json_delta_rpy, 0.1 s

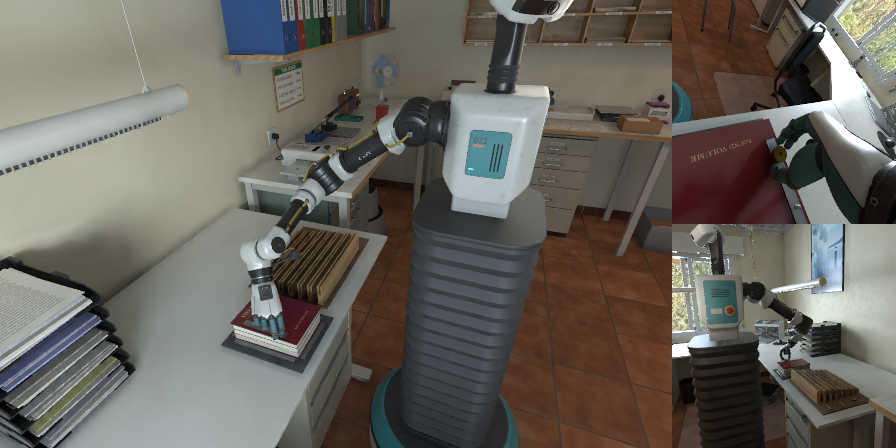R 347 -458 96, 0 -1 -100, 75 67 -1, 32, tips 15 23 125, 24 70 125, 7 70 125, -10 40 66, -22 40 59. Base. Camera 940 26 864, -77 -37 -51, -42 91 -4

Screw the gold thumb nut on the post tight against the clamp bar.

{"arm": {"rotation": {"roll": 0.0, "pitch": -0.1, "yaw": 10.8}}}
